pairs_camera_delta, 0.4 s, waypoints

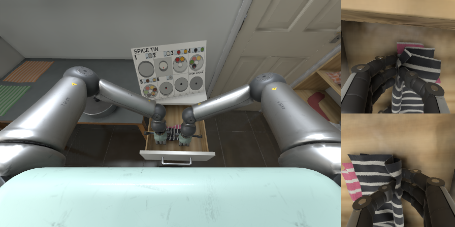R 85 176 762, 0 44 90, -2 90 -44, 0, tips 0 -9 144, 23 12 147, 0 9 146, -23 12 147. L -58 167 757, 0 49 87, 2 -87 49, 1, tips 0 9 144, 23 -11 147, 0 -9 146, -23 -11 146. Base. Head 0 58. Camera 1372, 0 -53 -85

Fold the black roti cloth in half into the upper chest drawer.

R: position x=+0 y=+10 z=+6 rotation rx=+2.4 ry=+0.0 rz=+0.0 grip=-1 thumb thumb_x=+0 thumb_y=+3 thumb_z=-1 index index_x=+0 index_y=+0 index_z=+0 middle middle_x=+0 middle_y=-7 middle_z=-2 ring ring_x=+0 ring_y=+0 ring_z=+0 | L: position x=+0 y=+0 z=+0 grip=-1 thumb thumb_x=+0 thumb_y=-3 thumb_z=-1 index index_x=+0 index_y=+0 index_z=+0 middle middle_x=+0 middle_y=+7 middle_z=-3 ring ring_x=+0 ring_y=+1 ring_z=+0 | base forward=+0 left=+0 turn_left=+0.0 | head pan=+0.1 tilt=+0.0
